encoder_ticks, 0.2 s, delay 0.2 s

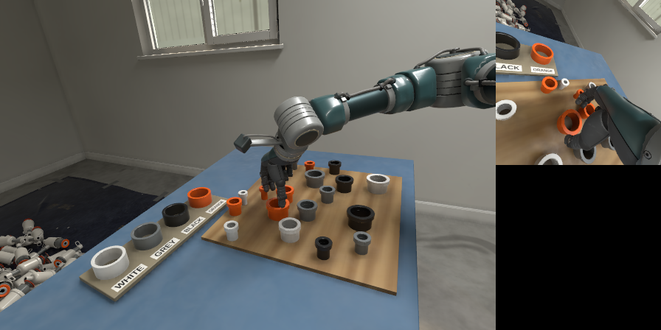R joints 60 83 -69 112 46 -85 94, 467 -455 72, -1 0 -100, 47 -88 0, 66, tips 15 6 124, 24 87 125, 6 87 125, -10 40 66, -22 39 60. Torso joints 635. Base. Camera 376 124 406, 23 -89 -40, -97 -22 -9
2733,2992,1258,3319,2573,1084,3120,66,15,6,124,24,87,125,6,87,125,-10,40,66,-22,39,60,635,0,0,2048

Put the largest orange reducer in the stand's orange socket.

2703,2993,1242,3316,2550,1117,3146,62,15,9,124,24,84,125,6,84,125,-10,40,65,-21,39,60,635,0,0,2048
